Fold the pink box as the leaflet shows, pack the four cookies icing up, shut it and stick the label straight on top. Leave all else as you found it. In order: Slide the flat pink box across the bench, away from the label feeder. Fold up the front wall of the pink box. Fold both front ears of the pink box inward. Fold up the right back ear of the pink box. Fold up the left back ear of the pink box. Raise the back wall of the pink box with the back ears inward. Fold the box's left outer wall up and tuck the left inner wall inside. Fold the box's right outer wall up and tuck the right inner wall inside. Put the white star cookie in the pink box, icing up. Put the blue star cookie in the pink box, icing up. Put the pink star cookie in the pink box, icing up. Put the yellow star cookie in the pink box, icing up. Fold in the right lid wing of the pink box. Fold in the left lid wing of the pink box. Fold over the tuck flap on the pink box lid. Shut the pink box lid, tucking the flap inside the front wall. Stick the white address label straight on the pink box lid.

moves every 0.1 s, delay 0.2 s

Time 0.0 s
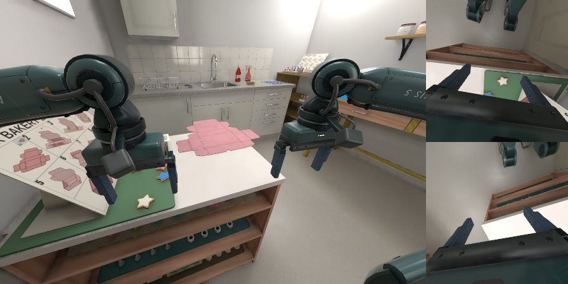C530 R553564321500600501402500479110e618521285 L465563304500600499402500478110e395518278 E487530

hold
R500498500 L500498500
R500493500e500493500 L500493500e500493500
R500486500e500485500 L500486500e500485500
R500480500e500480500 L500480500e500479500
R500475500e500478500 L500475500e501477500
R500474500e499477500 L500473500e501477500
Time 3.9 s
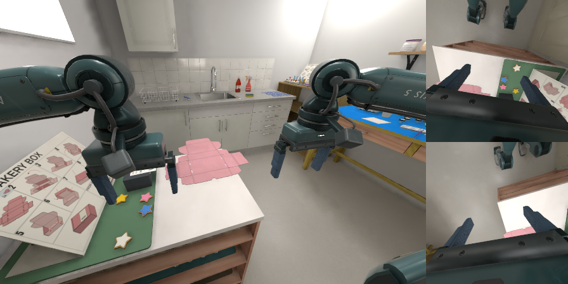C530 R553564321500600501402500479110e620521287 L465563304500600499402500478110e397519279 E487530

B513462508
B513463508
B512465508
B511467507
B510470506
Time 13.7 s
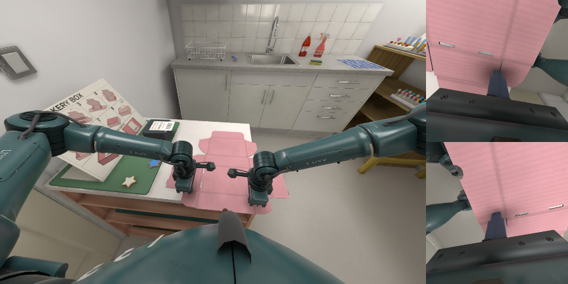C543 R535633309500600500510500599000e598537298 L478634321500600500489500401000e409552312 E506543

R487493518501501508500 L510492490
R480496528501500512500 L519495481
R474499535501500516500 L527498474
R470500540502500518500 L532500468
R469500542503500519500 L533500467
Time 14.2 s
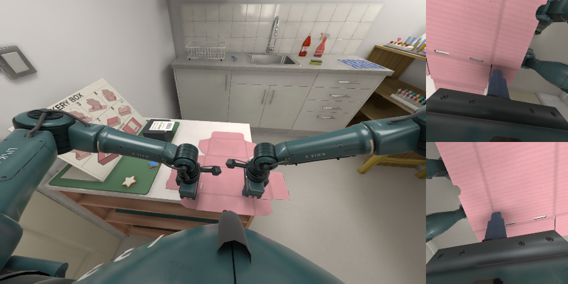C543 R528630318486599501511500599000e599538297 L484632314500600500489500401000e412551313 E506543

R469499542503500519500 L532500468
R471499539502500518500 L528500472
R482500525502500512500 L517500482
hold
hold
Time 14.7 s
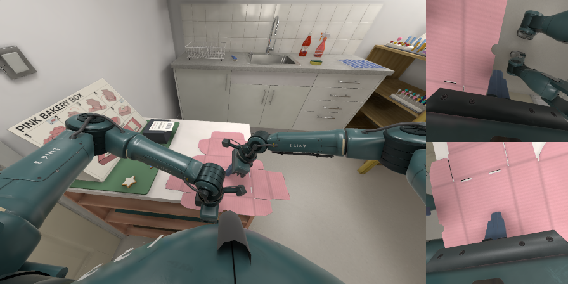C543 R512630340454589505511500599000e595552298 L500631297500600500489500401000e431557318 E506543

R500500500
hold
hold
R499503506500499500500
R499507511 L500501500
R500508509499499500500 L500507500
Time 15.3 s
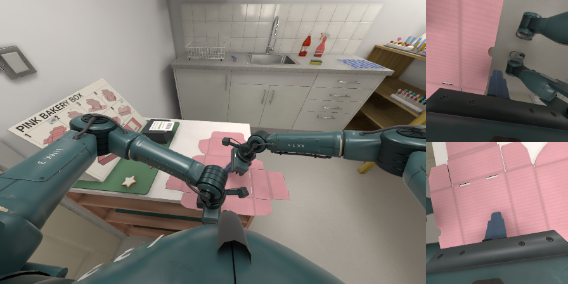C543 R512630340453588505511500599000e595552299 L500631297500600500489500401000e431557318 E506543

R500507505 L501513500500499500500
R500508502 L501514500
R501510500 L501512501
R501511499500500499500 L500508504
L500503507
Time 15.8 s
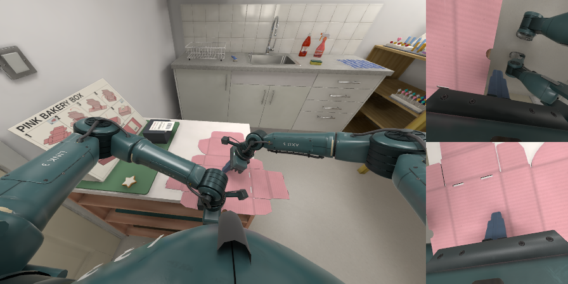C543 R511632344453588504510500600000e593555300 L501636298500600500490500400000e431560318 E506543

L501501508
L501499508
L501493506503500500500
L500487506507500499500
R501511498 L501484507513500498500e504486504
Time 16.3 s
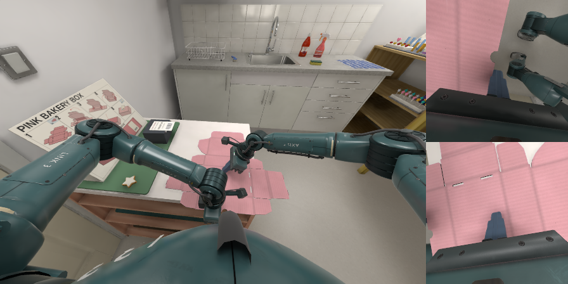C543 R511632345453588505510500600000e593555300 L501637301500600500490500400000e431560318 E506543

L501484509519499498500
L502485513523500497500
L502485517523500496500
L503485522517501494500
L503486525508502492500
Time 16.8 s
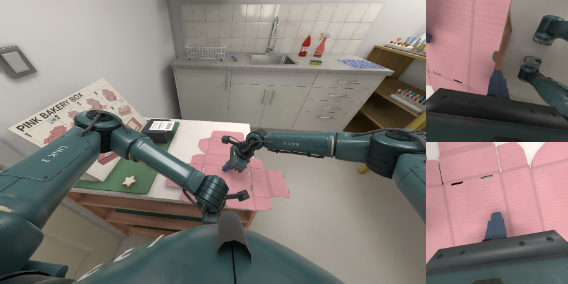C543 R511631345452588506510499600000e593555300 L501630303503597525490525404000e434555319 E506543

L503490527496504489500
L502494529487504487500
L501498529484504487500
L502500528484504487500
L502505528488503488500
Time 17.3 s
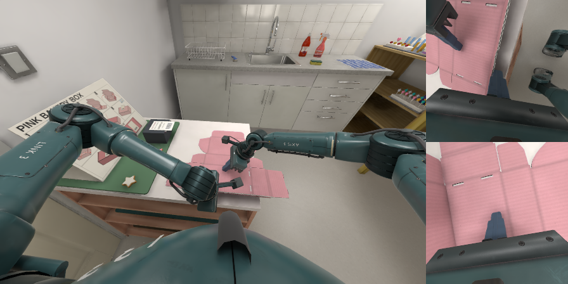C543 R511632346452588506510498599000e593555300 L502624315522594526491529405000e419550317 E506543

L502510527492501491500
L501515523496500495500e497506498
L501517519499500497500e502506500
L500514514500500499500
hold
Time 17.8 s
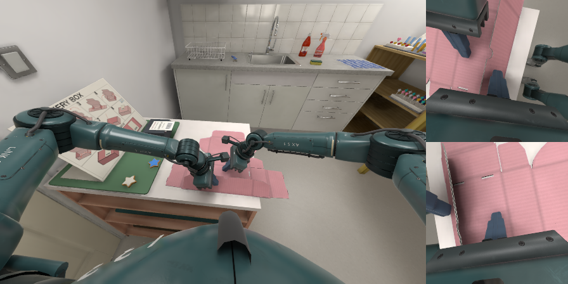C543 R511632346452588506510498599000e593555300 L504627326538592509491514401000e413551314 E506543

L499499501499499502500
L498486491498499504500
L498479481499499507500
L498477476500499510500
L498479473501498513500
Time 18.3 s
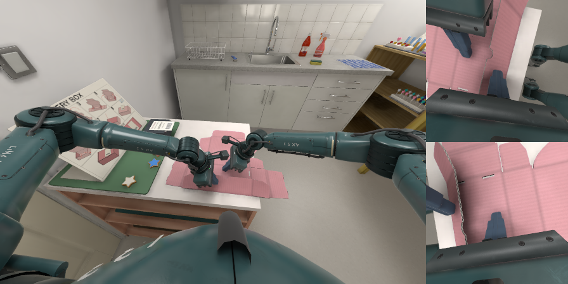C543 R511632346453588506510498599000e593555300 L503625325535593507490511401000e413548314 E506543

L497481474501498515500
L498488483501499510500
hold
hold
hold
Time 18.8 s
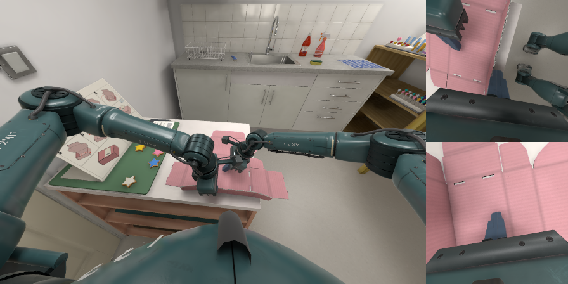C543 R511632345452588506510499599000e593555300 L502616313517598509491511401000e421541318 E506543

hold
hold
hold
L500501501
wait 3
R500504495e499504500 L482500504498501503517e489493496
R501497495e499493502 L464500506497501506533
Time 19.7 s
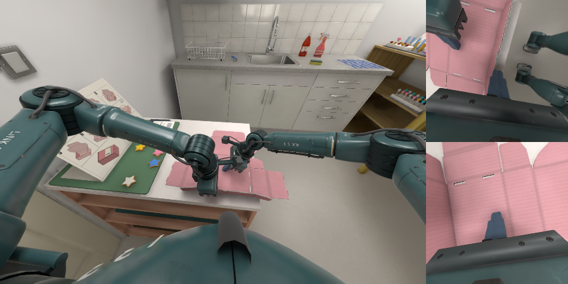C543 R511632345453588506510499599000e593555300 L502616313516598509491511401000e421541318 E506543

R502490496499500499500e504487500 L456500507496501508500
R505483495500500498510 L456500506496501508539
R511480490499500496500 L456500506496501508500
R517478485499501494520 L459499506496501507500
R524476478499501491500 L475499504
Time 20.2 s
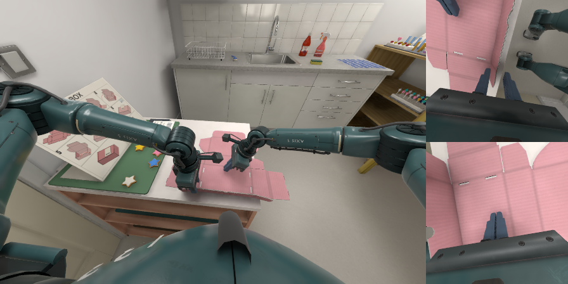C543 R514625342456590504510500600010e596548299 L480615316504600502488502401038e407537311 E506543

R530475473499501489513 L491500501
R533477470498502487500 L499501500500500501500
R534482467498502486511
R535490464498501486500e515475485
R536498463497500486509
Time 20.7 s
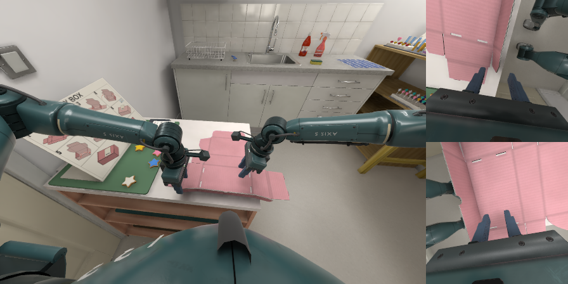C543 R530613327475597504513500599041e606534292 L474615317500600500487500401050e403537309 E506543

R535504465497500486500
R530509469498500487500 L501502500
R521515478499499490500 L500511500
R512520487499499494500 L500522500
R505524495 L500527500
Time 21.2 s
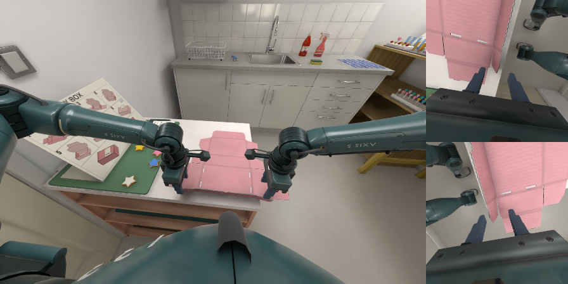C543 R546616311498600501513499599050e611528287 L474617317500600500487500401050e403538309 E506543

R501525499499500500483 L500526501500500500483e505510504
R500517501 L500517503
R500506502500500500467 L500506506501500500472
R501500504 L500500507500501500500
R501500505500497500477 L500500508500503500482
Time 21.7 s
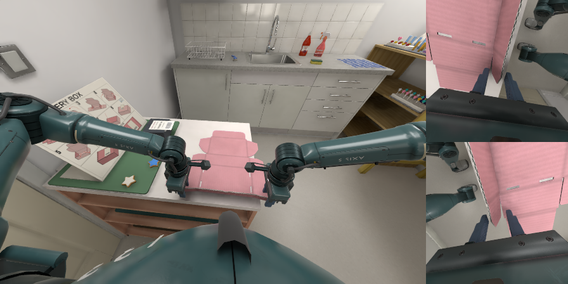C543 R547625309500600499512501599036e610533288 L474627318500600500487500401030e405541311 E506543

R501500509500489500500e496497503 L502500511500511500500
R500501514500480500494e494497505 L503501513500520500497
R499500519500470500500e493498506 L505502517500529500500
R498500522500462500497e490499508 L507501520500537500500
R495500524500457500500 L511500521500541500500
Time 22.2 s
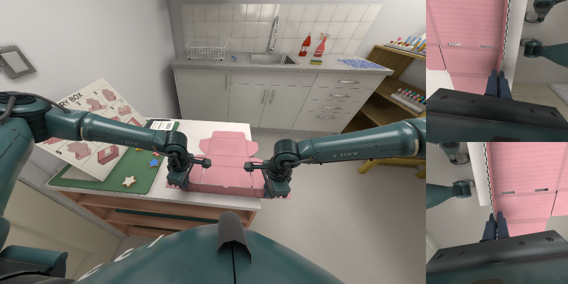C543 R548626316500600500484500599004e608533290 L475627325500600500461500408004e408541312 E506543

R493500524500455500504 L513500519500543500500
R490500522500455500500 L515501517500544500500
R487500519500455500500 L516501514501544500500
R485500514502455500500 L517501509502544501500
R483499511503455500500e487499508 L518500506503545501500
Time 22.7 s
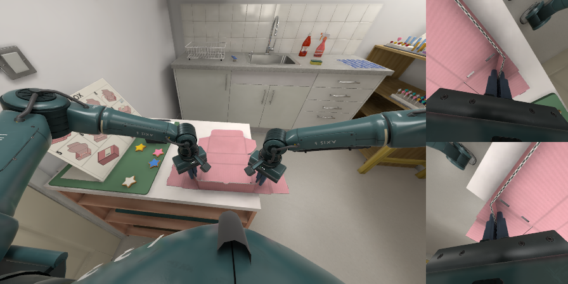C543 R544626327501600500418501557003e601534296 L482627335500600500407500463004e416541316 E506543

R482498506505454500500e489495506 L519500502505546500500
R480497503508454500500 L519499499507546499500
R480497499509454502500 L519499494508546497500
R480496496509454504500 L518499490508546496500e500495500
R481496493508454505500 L516499487507546494500e497495499
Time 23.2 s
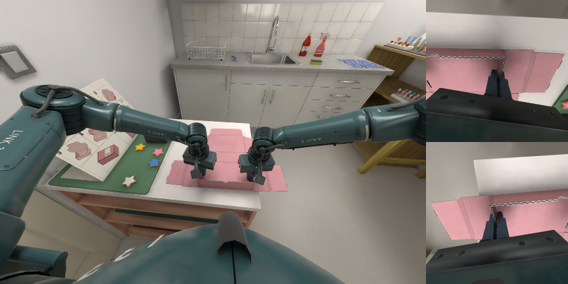C543 R534625330498600510403500476005e596533299 L492626336505599509411501545004e422540318 E506543

R481496490507454506500 L515499485506546494500e493498497
R482497487505454507500e507503495 L513500484504546494500e492501497
R486497487503461507500 L510500484502539494500e491502497
R494497495501485505504 L505499494500514497500
R496499498500499503500 L503500501
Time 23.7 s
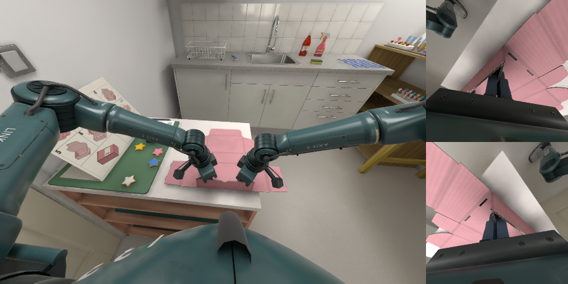C543 R527624326484598512445502416005e597532298 L498625329520598508465500594005e420539317 E506543

R497499500499502503497
L502500499500499498500
L502500499
R497500498500498502504 L502500501500500499500
R498500498
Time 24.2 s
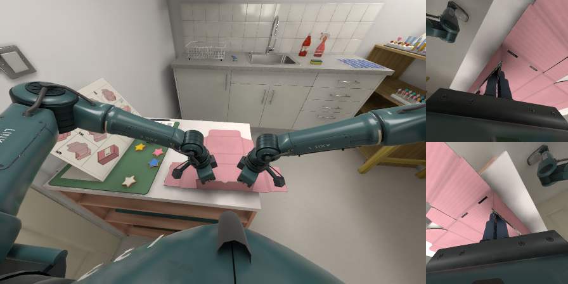C543 R527624325482598512448501414003e598532297 L498625328521597507469500595004e419539317 E506543

hold
hold
R500500500500500500500 L500500500500500500500
hold
hold
hold
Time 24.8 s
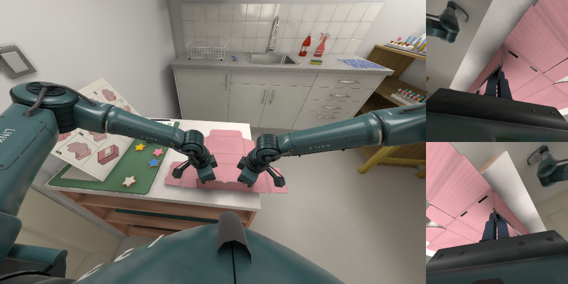C543 R527624325482598512449501414005e598532297 L498625328521598507470500595004e419539317 E506543

hold
R503500504499515500500 L497501505499484501500
R507501509497531499505 L494501511498468502506
R513502511495541498500 L490502514496458503500
R516502510493546497511 L487502514494454505508
R518502507492547497500e495501503 L485502511493454505500
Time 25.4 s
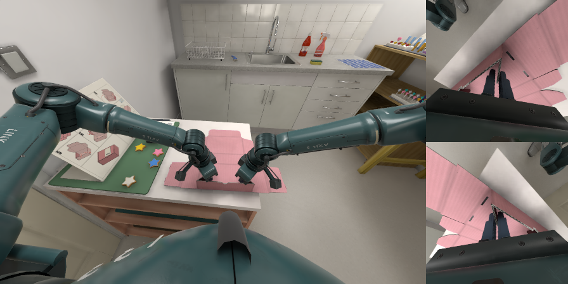C543 R530624328488598514421499439010e597533298 L495626332514598511435501576010e420539317 E506543

R518502505492544497513e496498502 L484502509493456504512
R516498502493537498500 L485499506493463503500
R513492501494528499500 L487493503494472502500
R510483501496515500500 L492482503496484501500e495489498
R509477504498505500488 L498476506498494501487e499484499
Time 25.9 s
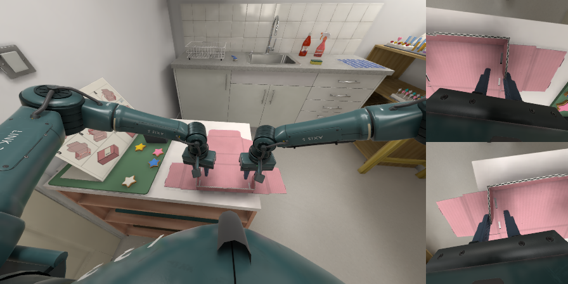C543 R538624331500600505400499504030e596533298 L488626336501600504402501518030e421541317 E506543

R514479512 L505479516500501500500
R520486522501498500476 L510487527501503500471
R528495531502498500500 L514498537502502500500
R531504535502499500488 L515508542503500500500
R530515535 L513521541
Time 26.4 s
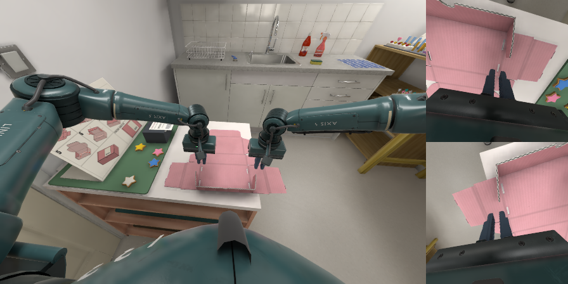C543 R547615340500600504401499511003e602529294 L491617348501600504401500511002e425537318 E506543

R527524534502500499500 L511529538502500499500
R523531533 L508530532
R520533530502500500500 L505525524502501500500
R512522518 L502515513
L500506504
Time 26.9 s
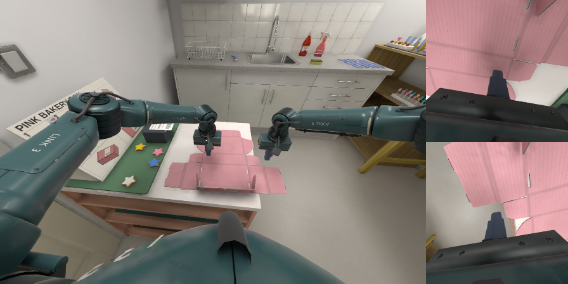C543 R560625356500600506401500511000e600538296 L496628364501600506401501510000e437546320 E506543

hold
L500500500
L499501500500499500500
L495503494500498500500
R499501500 L491506488500497500500
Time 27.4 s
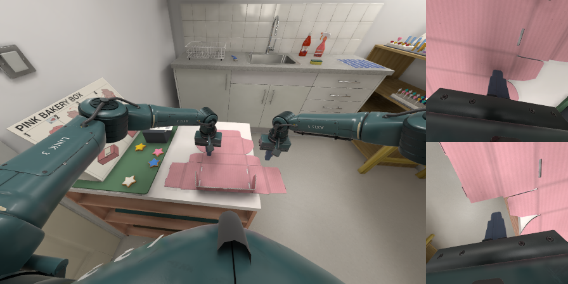C543 R562629359500600507401499511000e598542298 L496631367501600507401500511000e440549320 E506543

R494505498500498500500 L492507489500497500500
R490509497500496500500 L494508493500498500500
R491511497e493501504 L497509497500499500500
R493509498500498500500e494500503 L499509499
R494506500e495503503 L499510499
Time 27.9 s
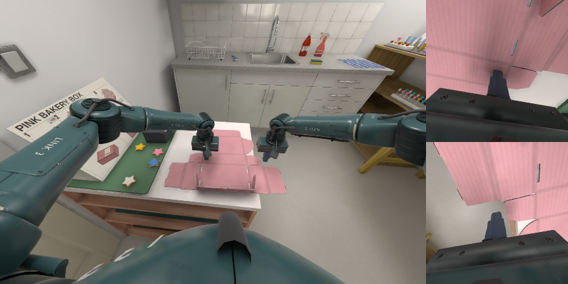C543 R559633358500600507400499507000e597543299 L493634363501600507400500506000e435549320 E506543

R493504501
R493502502
R493499501
R491494501500500506500
R489489501501500513500
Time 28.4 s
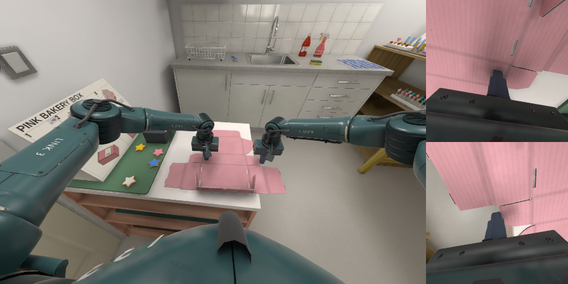C543 R556634358500600507400500506000e595544300 L493634363501600508400500506000e435549320 E506543

R488487501501499521500
R486487501501499526500
R481487502502500524500
R476489502502500518500
R471491502501499507500
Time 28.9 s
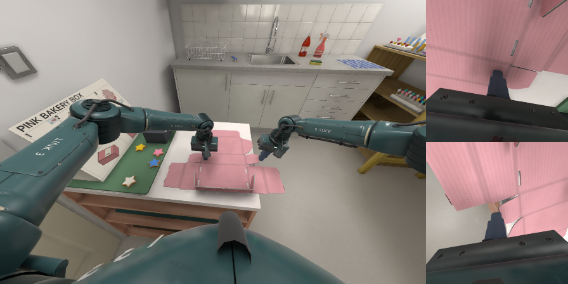C543 R553628359471595509405471506000e603547295 L491634363500600508400499506000e435549320 E506543

R475494503499500496500
R476495503499500488500
R477499503499500484500
R477504503499500486500
R479509503499500489500e467493516
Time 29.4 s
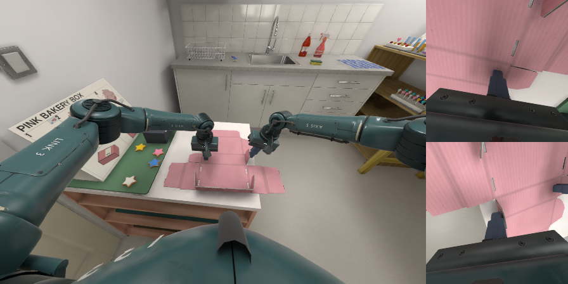C543 R540624359473596509404472506000e600546297 L492634363500600508400500506000e435549320 E506543

R484513502499500493500e474499511
R489516502500500496500
R494518501500500498500
R498517501500500498500 L501509498
R500511501 L500504498
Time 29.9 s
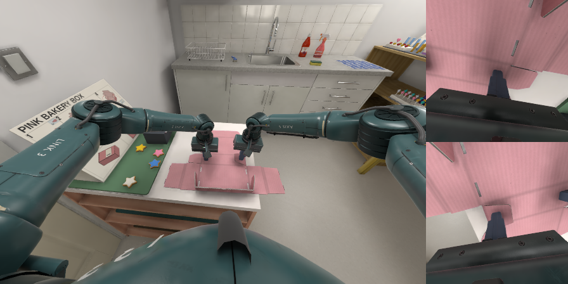C543 R531631360488599508401488506000e584546305 L492635363500600508400500506000e436550320 E506543

L499498499
L492494500
L483491502
L470493502
L459497503
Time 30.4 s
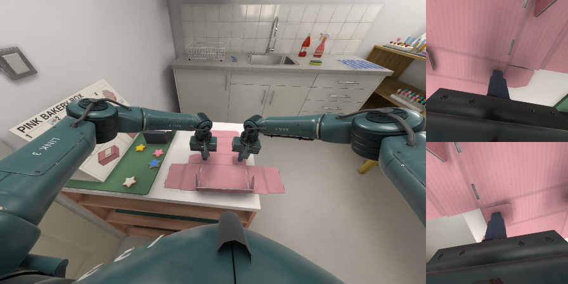C543 R531633360489599508401489506000e583546305 L489633363501600507400500506000e431548320 E506543

L451500504
L453501504
L470501503
L490501501
hold
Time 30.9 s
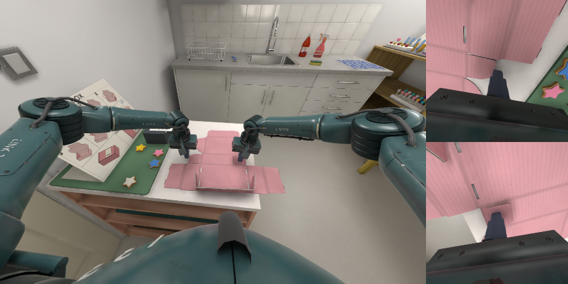C543 R531633360489599508401489506000e583546305 L468632364501600507400500506000e417546316 E506543

hold
L501506500500499500500
L501511499
L502512499500499500500
L502510500
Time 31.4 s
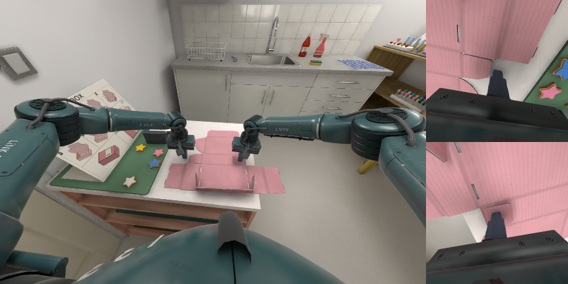C543 R531633360489599508401489506000e583546305 L467634364501600507400500506000e415547315 E506543

L504506501
L506504500
L509504500
L512503500500500498500
L513498500500500493500
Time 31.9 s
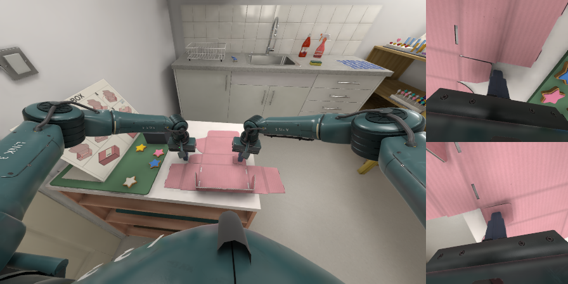C543 R531633360489599508401489506000e583546305 L468636364499600507400499505000e417548316 E506543

L511492500499500487500
L512487499499501480500
L514486499499501475500
L518487499499501476500
L522488499499501480500
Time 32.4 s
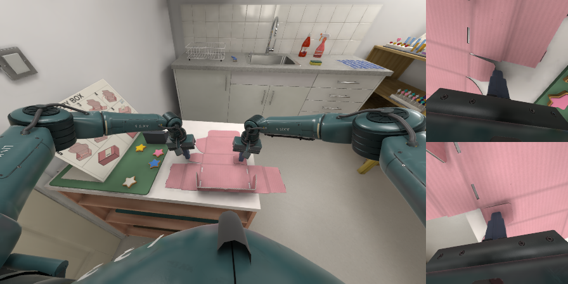C543 R532633361490599508401490506000e583546305 L471632364519598506402519505000e412549314 E506543

L527491498499500490500
L526494498500500501500
L524494499501500510500
L523498499501500515500
L522502500500500515500
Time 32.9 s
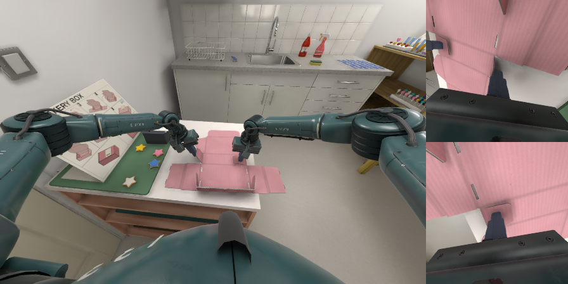C543 R531633360490599508401489506000e583546305 L483626363533594506406533505000e411550313 E506543

L521506500500500513500
L518510500501500509500
L515513500500500505500e523502505
L511516500500500503500e518504503
L507513500500500502500
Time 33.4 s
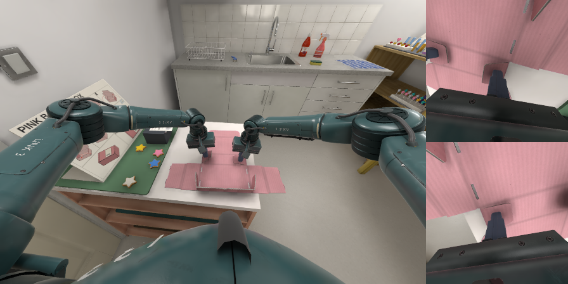C543 R531633360490599508401489506000e583546305 L493630362513599506401513505000e429549319 E506543

L499498500500500502500
L491482501
L486472502498500502500
L484471504496500504535
L481475507493500507500
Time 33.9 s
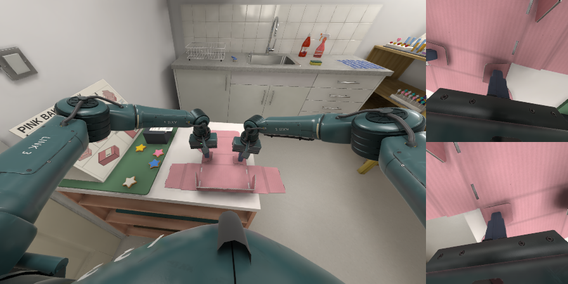C543 R531633360489599508401489506000e583546305 L492626362509599506401509505000e429546320 E506543

L480480510491500508500
L487489507493501505500
L495497503
hold
hold
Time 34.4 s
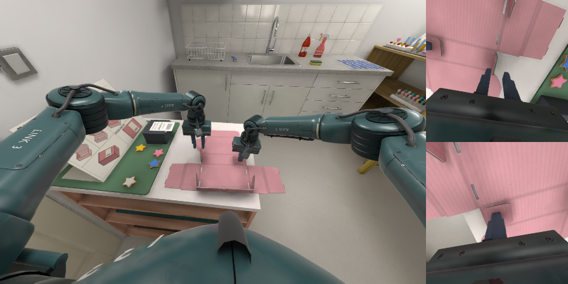C543 R531633360489599508401489506000e583546305 L485617365500600495400501505031e431542320 E506543

hold
hold
hold
L502512500498500500507
L503523500496500501500
L503529500
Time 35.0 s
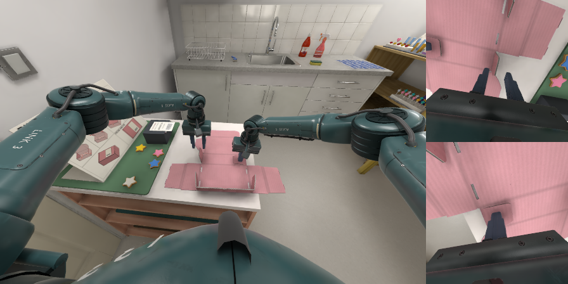C543 R531633360489599508401489506000e583546305 L485617365500600495400501505035e431542320 E506543

L502526501499500500479
L502517501
L503507501500500500460
L504503500
R500504499 L503503500
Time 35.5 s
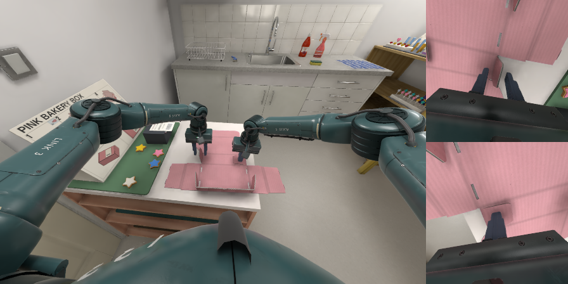C543 R531633360489599508401489506000e583546305 L486629365500600491400500505028e436550320 E506543

R501496499 L502503500
R502486499499499500500
R504477500499499499500
R506473500498499498500
R508471498497499497500
